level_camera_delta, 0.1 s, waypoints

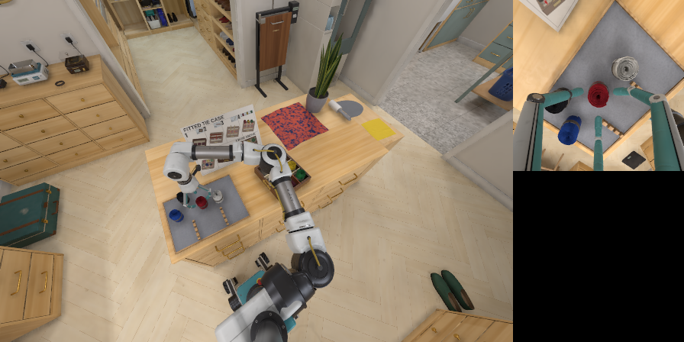R -289 827 342, 0 100 0, 60 0 -80, 68, tips 0 -41 200, 34 20 199, -35 20 200. Camera 926, 0 85 52, 100 0 0

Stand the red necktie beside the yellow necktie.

R500507500501500500500t500501500i500500500m501500500
